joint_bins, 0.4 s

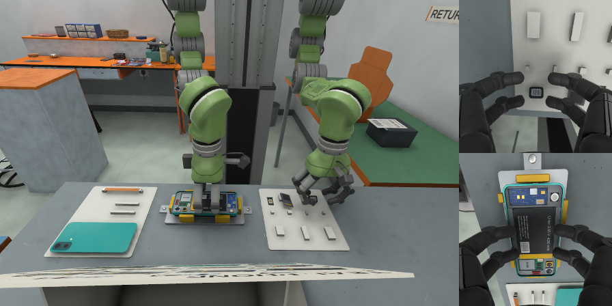R joints -12 -13 61 61 127 139 139, 485 -110 39, 0 0 -100, 100 0 0, 47, tips 18 -32 132, 18 31 132, -18 31 132, -18 -31 132. L joints -6 -30 79 55 135 123 -126, 473 169 33, 8 4 -100, 2 -100 -4, 29, tips 18 23 131, 18 -22 131, -18 -23 131, -18 22 130. Torso joints 741. Base. Camera 861 -71 440, -82 2 -57, 0 100 3

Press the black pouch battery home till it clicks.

128 128 129 128 127 129 127 66 128 133 127 128 124 127 128 124 127 128 132 127 128 128 128 128 128 128 128 58 128 128 128 128 128 128 128 128 128 128 128 128 128 128 128 128
